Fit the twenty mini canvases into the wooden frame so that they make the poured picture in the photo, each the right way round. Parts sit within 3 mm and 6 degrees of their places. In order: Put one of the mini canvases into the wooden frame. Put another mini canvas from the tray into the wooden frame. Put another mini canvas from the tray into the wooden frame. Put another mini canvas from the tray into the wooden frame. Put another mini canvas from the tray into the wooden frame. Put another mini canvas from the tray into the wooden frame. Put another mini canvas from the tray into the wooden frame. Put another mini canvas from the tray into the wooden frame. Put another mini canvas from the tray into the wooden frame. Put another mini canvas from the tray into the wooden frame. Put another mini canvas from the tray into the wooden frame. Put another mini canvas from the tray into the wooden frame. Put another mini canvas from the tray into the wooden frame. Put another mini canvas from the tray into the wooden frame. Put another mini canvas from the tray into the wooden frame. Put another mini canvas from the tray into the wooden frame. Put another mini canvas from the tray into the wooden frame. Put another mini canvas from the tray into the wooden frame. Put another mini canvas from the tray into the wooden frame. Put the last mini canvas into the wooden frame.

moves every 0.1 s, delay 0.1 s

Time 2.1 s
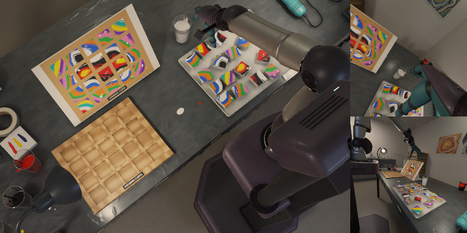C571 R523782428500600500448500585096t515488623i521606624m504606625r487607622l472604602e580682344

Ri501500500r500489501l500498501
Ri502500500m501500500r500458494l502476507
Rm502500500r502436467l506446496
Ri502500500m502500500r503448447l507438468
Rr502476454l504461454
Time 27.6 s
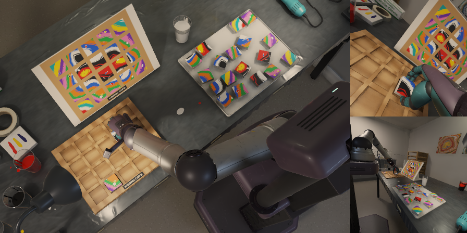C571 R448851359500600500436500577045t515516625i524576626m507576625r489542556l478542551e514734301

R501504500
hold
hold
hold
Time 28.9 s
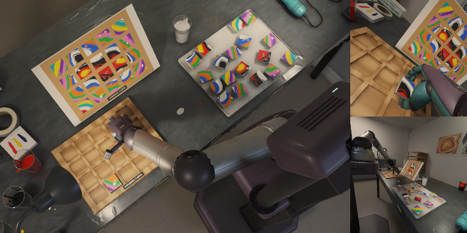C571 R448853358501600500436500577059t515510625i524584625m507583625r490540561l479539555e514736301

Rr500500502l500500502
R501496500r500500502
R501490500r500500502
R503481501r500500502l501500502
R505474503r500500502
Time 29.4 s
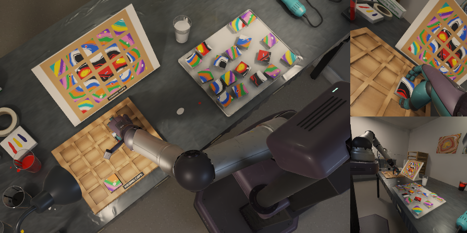C571 R448850359501600500436500577057t515510625i524583625m507583625r490540564l478539557e515734301

R514473509r500500502
R527479518l500500501
R541486528
R550492534
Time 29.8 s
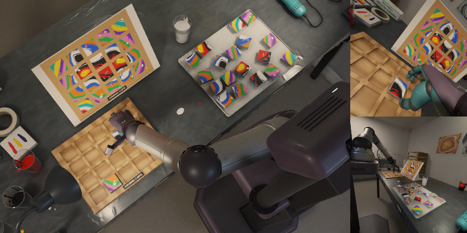C571 R455843364500600500436500577057t515510625i524583625m507583625r490540566l479539559e518725305

R555495537500499500500
R558497539
R559498539e503478544
R559499539e503482545
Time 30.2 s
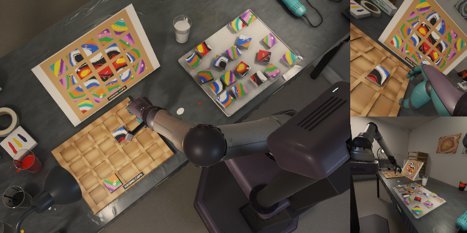C571 R471842375500600500435500576057t515510625i524583625m507583625r490540566l479539559e519716318

R558500539e503485547
R558500539e504487550
R558499539e506489552
R559499539e508491553
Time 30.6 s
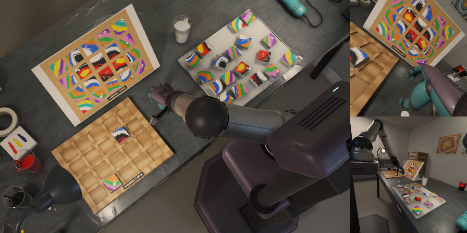C571 R492842390501600500435500576057t515510625i524583625m507583625r490540566l479539559e520711334

R559499539e509494554
R559500539e511496554
R559500538500499500500e513498554
R559499538e516500554
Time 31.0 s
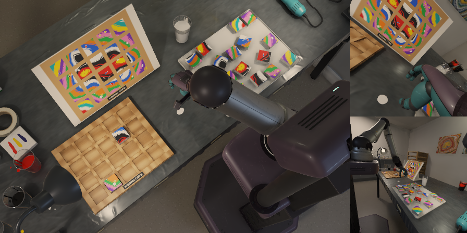C571 R509842402500600500435500576057t515510625i524583625m507583625r490540566l479539559e523709352

R559499539e519501554
R559499539e521503553
R559500539e524505552
R559500539e526506550
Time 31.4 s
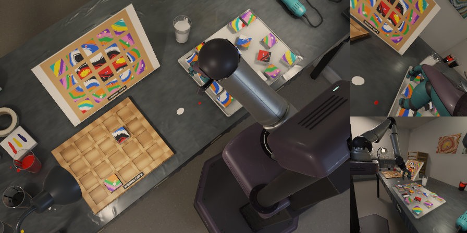C571 R530842417500600500434500575057t515510625i524583625m507583625r490540566l479539559e530710370

R559499539e528508548
R559499539e529509545
R559499539e530510542
R559500539500499500500e531512540
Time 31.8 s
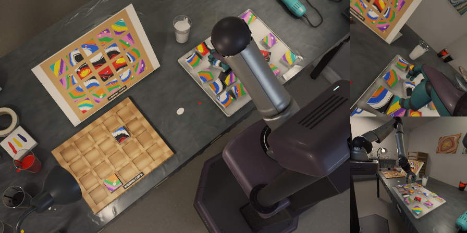C571 R547842429500600500434500575057t515510625i524583625m507583625r490540566l479539559e539712386

R559500539e531514538
R559500539e531515536
R559500538e531517534
R559500538e532519533
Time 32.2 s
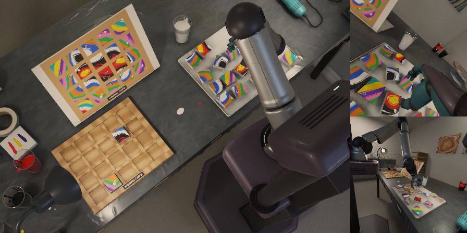C571 R566842443500600500433500575057t515510625i524583625m507583625r490540566l479539559e549717398

R556501537
R552502535
R546504531
R540505526
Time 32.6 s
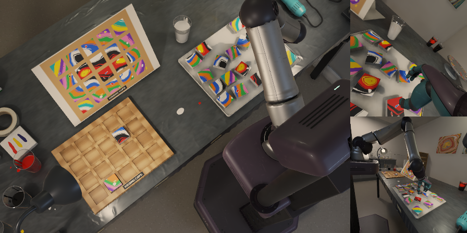C571 R584842455500600500433500575057t515510625i524583625m507583625r490540566l479539559e559724408

R533506521
R527506517500499500500
R519507512
R512507507
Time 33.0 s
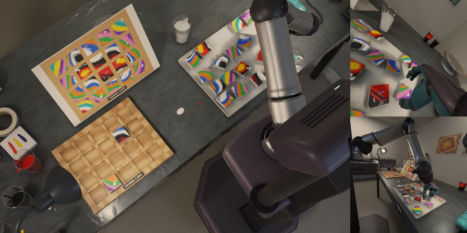C571 R595845463500600499433501574057t515510625i524583625m507583625r490540566l479539559e566729413

R506505503
R503503501
hold
hold
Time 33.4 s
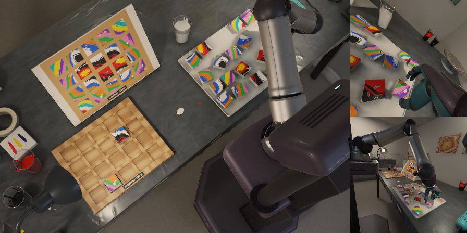C571 R597847464500600499433501574057t515510625i524583625m507583625r490540566l479539559e567731415

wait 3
R499499499
R499499498
hold
hold
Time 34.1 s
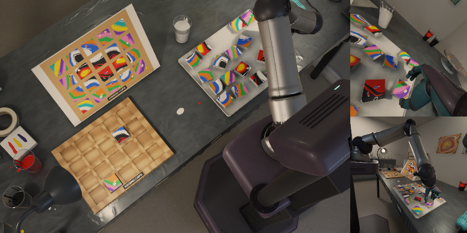C571 R597847464500600500433500574057t515510625i524583625m507583625r490540566l479539559e567731415

hold
R500506499
R500512499
R500516499500501500500
R500515500
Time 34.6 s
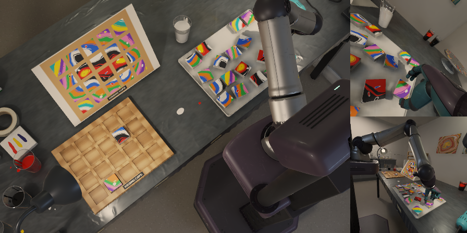C571 R597849464500600499433501574057t515510625i524583625m507583625r490540566l479539559e567733416

R500512499
R501509499
R501506499
R500505499
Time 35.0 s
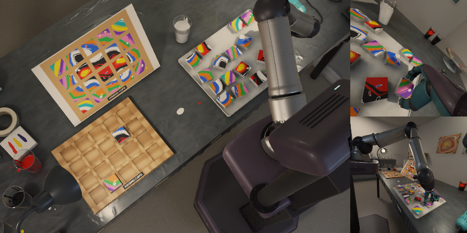C571 R597853464500600499433501575057t515510625i524583625m507583625r490540566l479539559e568736417

hold
R500501499
hold
hold
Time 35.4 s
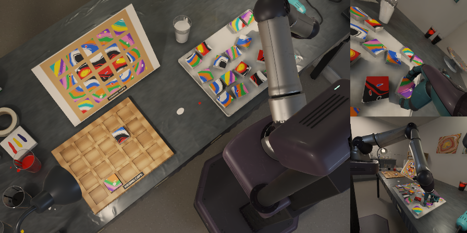C571 R597854464500600500433501575057t515510625i524583625m507583625r490540566l479539559e568736417

Rt500505500i500495500m500495500
hold
Ri500495500m500495500
Rt500504500i500495500m500495500
Rt500499500i500495500m500495500
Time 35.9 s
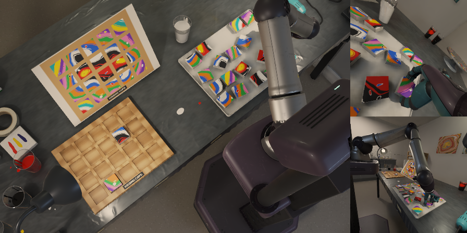C571 R597854464500600500433501575048t515514625i524577626m507578625r490540566l479539559e568736417

Rt500501500i500499500m500499500
Rt500507499i500498499m500499499r500500499l500500499
Rt501515498i499497499m499497499r500500497l501500497
Rt501516497i499494499m499494498
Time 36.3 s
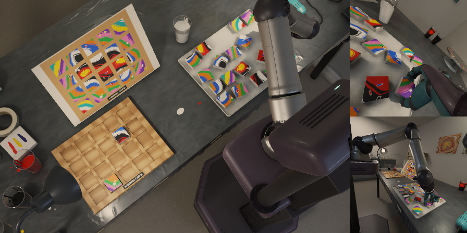C571 R597854464500600500433501575046t515516624i524577625m506577625r490540564l479539558e568736417

Rt501514498r500500497
Rt501514498i500491499m500492498r500500497l501501497e505498500
Re519488498
Rr500500497e532480496
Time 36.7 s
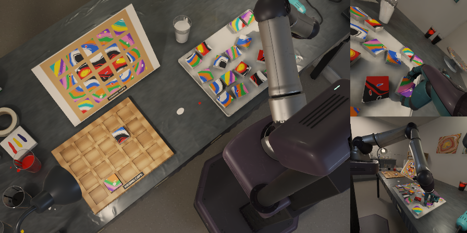C571 R597854464500600500433501575045t515516624i524576625m506576625r490540561l479540554e570735417

Ri499492499r500501497l500500498e541477494
Re545478492
Re546481491
Rt501515498r500501498l500501499e546484490
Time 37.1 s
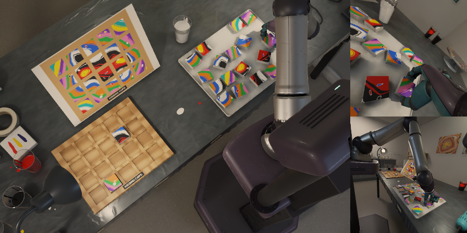C571 R597854464500600499433501575045t515516624i524576625m506576625r490541558l479540553e584728415

Re546487489
Re544490488
R500493499r499501499l500501499
R500485499
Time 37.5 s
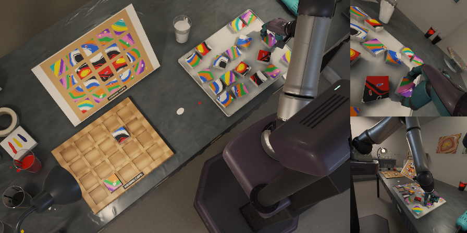C571 R597854464500600499433501575045t515516624i524576625m506576625r490541557l479541552e598724412

R497476498e500482488
R493471496
R481472488
R467478479
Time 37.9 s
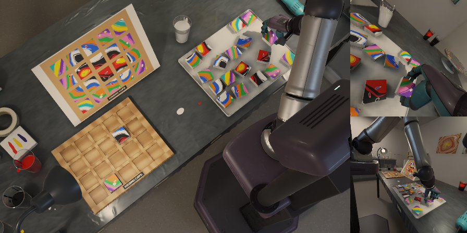C571 R595846463500600500433500575045t515516624i524576625m506576625r490542556l478542551e597717407

R453485470
R445491465
R441495461500501500500
R439497460
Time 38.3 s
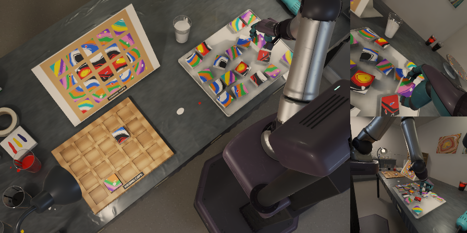C571 R578842453500600500434500575045t515516624i524576625m506576625r490542556l478542551e591709401

R439498460
R439499460
R440500459
R441500458
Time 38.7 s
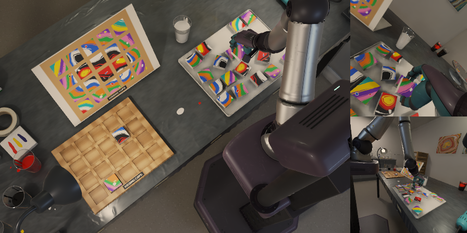C571 R558842439500600500434500575045t515516624i524576625m506576625r490542556l478542551e579705397

R442500456
R443499455
R445499453500501500500
R447499452
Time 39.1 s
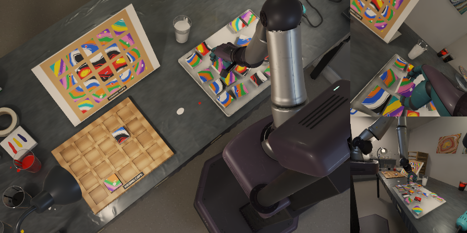C571 R536842422500600500434501575045t515516624i524576625m506576625r490542556l478542551e561703390

R448499450
R450500448
R452500446
R454500444500501500500
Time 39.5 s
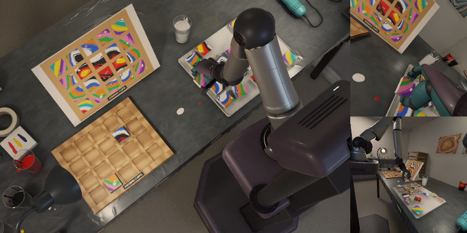C571 R521842407500600500435500576045t515516624i524576625m506576625r490542556l478542551e544703377

R456499442
R458499441
R460499440
R462500439
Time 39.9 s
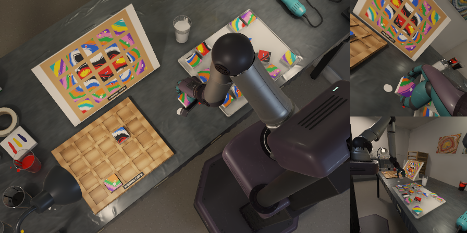C571 R507842388501600500435501576045t515516624i524576625m506576625r490542556l478542551e532703359

R463500438
R464500438500501501500
R465501439e490506430
R466501441e494508432
